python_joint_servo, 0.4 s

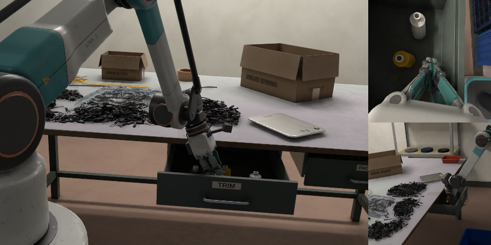R joints 21 64 146 -25 85 -99, 659 -349 48, -8 -42 -90, -98 17 0, 0. Torso joints 22. Camera -476 -296 584, 95 5 -30, 6 -100 5
arm.servo_j([0.359, 1.110, 2.544, -0.435, 1.491, -1.736])
arm.gripper.move(0.000)
torso.move(0.022)

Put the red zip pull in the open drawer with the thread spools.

arm.servo_j([0.367, 1.144, 2.558, -0.434, 1.493, -1.736])
